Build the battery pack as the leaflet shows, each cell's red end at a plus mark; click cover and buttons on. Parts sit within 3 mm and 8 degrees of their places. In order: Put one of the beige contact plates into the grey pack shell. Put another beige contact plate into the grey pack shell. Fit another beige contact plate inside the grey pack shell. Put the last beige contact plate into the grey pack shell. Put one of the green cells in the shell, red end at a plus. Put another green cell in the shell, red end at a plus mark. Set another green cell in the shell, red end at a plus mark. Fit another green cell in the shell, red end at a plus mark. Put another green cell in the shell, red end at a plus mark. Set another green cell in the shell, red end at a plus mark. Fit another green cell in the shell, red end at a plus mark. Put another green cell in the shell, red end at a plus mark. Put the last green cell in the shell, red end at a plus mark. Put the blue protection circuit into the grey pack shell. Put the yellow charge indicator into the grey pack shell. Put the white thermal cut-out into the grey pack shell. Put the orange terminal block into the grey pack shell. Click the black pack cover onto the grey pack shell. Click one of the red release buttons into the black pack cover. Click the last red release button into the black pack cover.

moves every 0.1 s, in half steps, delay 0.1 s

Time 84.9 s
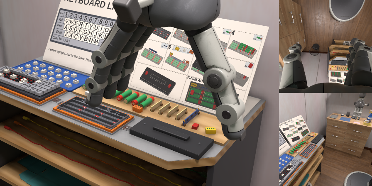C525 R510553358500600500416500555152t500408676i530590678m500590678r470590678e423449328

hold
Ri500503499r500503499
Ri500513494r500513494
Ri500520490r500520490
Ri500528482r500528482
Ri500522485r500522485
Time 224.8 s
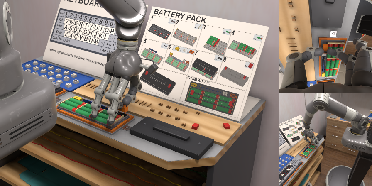C525 R490633507493599489444487418008t500482658i530594676m500514660r470594676e425501485

hold
hold
R500510498498500502500
R498520498496500504500
R498518500
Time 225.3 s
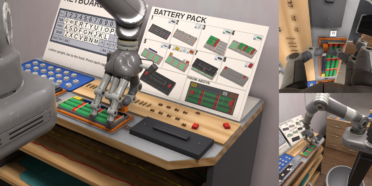C525 R489635506492599488444485418008t500482658i530594676m500514660r470594676e427503486

R498510500
R502504500
R506504500
R506506500
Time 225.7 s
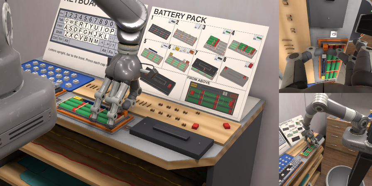C525 R490637506491599487445484418008t500482658i530594676m500514660r470594676e427504486

R502508500
R500508498
R500506498
hold
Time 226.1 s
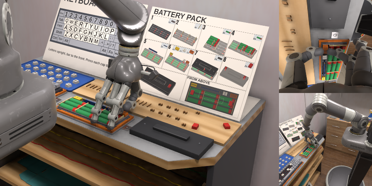C525 R490639506491599487445484418008t500482658i530594676m500514660r470594676e428505487

R500500500
R500500500
hold
Rt500503499m500496498
Rt500501499m500499499
Rt500499500m500501500
Rt500497500m500502500
Rm500502500
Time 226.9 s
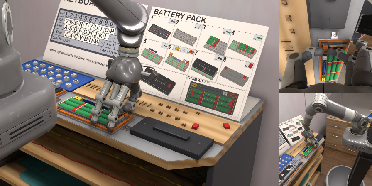C525 R490639506491599487445484418009t500482658i530594676m500514660r470594676e428505487

Rt500499500i500511495m500502500r500511494
Ri500517491m500502500r500517491
R500492500i500517491r500517491
R502484498i500514491r500513492
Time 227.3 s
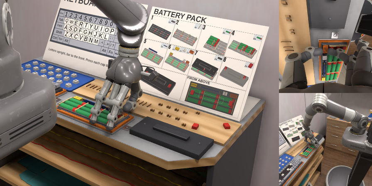C525 R490639506491599487445484418013t500480658i530606670m500517660r470606671e427505487

R512476490i500512492r500512492
R528472479502500500500i500510492r500511492
R553480461504500498500i500508494r500509493
R577492442504500496500
